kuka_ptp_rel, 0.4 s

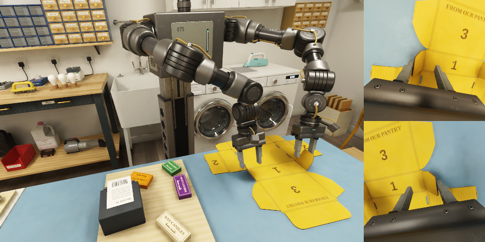R joints 82 -4 -116 74 -58 -13 3, 554 7 820, 23 5 -97, -23 -97 -10, 61. L joints 83 28 -116 76 -47 -2 -55, 615 232 819, 17 -15 -97, -28 -96 10, 52. Torso joints 783. Base. Camera 963 -462 1304, -81 37 -45, 44 90 -5

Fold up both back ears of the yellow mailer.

R: PTP_REL {A1 -0.34, A2 -6.57, A3 -1.43, A4 -9.51, A5 -5.74, A6 4.75, A7 -0.35}
R: GRIP(9.1)
L: PTP_REL {A1 0.58, A2 -3.37, A3 -1.05, A4 1.05, A5 -3.60, A6 -5.72, A7 4.24}
L: GRIP(9.5)
